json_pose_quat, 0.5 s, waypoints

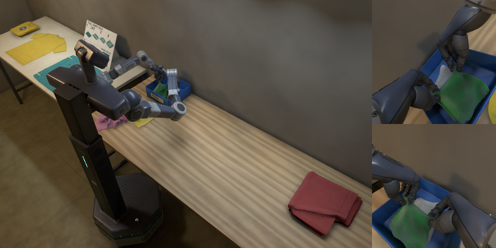R 616 12 911, -18 41 -89, 98 12 -14, 2, tips 14 36 125, 22 52 126, 5 55 124, -13 47 122, -28 49 109. L 624 107 911, -16 -2 -99, -88 45 13, 1, tips 16 -36 125, 23 -51 126, 5 -54 124, -12 -47 121, -28 -49 109. Base. Camera -715 -1267 2305, 54 47 -69, 61 -79 -6
{"right": {"position": [0.616, 0.012, 0.911], "rotation": [0.210, -0.657, -0.717, -0.096], "gripper": 0.002, "thumb": [0.014, 0.036, 0.125], "index": [0.022, 0.052, 0.126], "middle": [0.005, 0.055, 0.124], "ring": [-0.013, 0.047, 0.122], "little": [-0.028, 0.049, 0.109]}, "left": {"position": [0.624, 0.107, 0.911], "rotation": [0.073, 0.522, -0.850, -0.031], "gripper": 0.001, "thumb": [0.016, -0.036, 0.125], "index": [0.023, -0.051, 0.126], "middle": [0.005, -0.054, 0.124], "ring": [-0.012, -0.047, 0.121], "little": [-0.028, -0.049, 0.109]}, "base": [0.000, 0.000, 0.000]}

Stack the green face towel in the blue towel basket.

{"right": {"position": [0.651, 0.008, 0.871], "rotation": [0.231, -0.658, -0.712, -0.083], "gripper": 0.000, "thumb": [0.019, 0.071, 0.109], "index": [0.019, 0.031, 0.117], "middle": [0.005, 0.049, 0.121], "ring": [-0.013, 0.048, 0.122], "little": [-0.028, 0.050, 0.109]}, "left": {"position": [0.659, 0.103, 0.871], "rotation": [0.090, 0.520, -0.848, -0.047], "gripper": 0.000, "thumb": [0.019, -0.069, 0.109], "index": [0.019, -0.031, 0.116], "middle": [0.005, -0.048, 0.121], "ring": [-0.012, -0.047, 0.122]}}
